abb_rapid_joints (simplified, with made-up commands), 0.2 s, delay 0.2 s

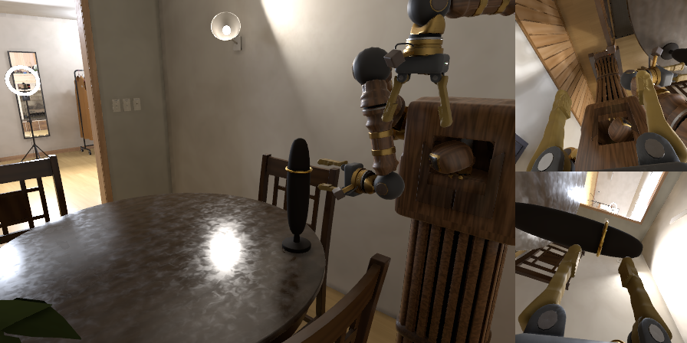R joints 127 -8 23 125 116 99 -86, 308 -310 283, -11 -99 -9, -1 -8 100, 60. L joints 156 -10 39 70 -9 -84 40, 430 -22 486, 0 1 -100, 0 -100 -1, 100. Torso joints 564. Camera 1153 239 575, -69 -67 -27, -70 72 0
T_ROB_R: MoveAbsJ [127.4,-7.9,22.9,124.9,116.0,98.6,-86.1], v10, fine, tool0;
T_ROB_R: g_MoveTo 60.1;
T_ROB_L: MoveAbsJ [155.6,-9.8,39.0,70.1,-8.9,-84.5,40.1], v10, fine, tool0;
T_ROB_L: g_MoveTo 100.0;
Set_torso [563.9];

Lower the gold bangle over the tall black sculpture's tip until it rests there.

T_ROB_R: MoveAbsJ [129.0,-11.3,28.8,120.7,121.8,102.9,-88.5], v150, fine, tool0;
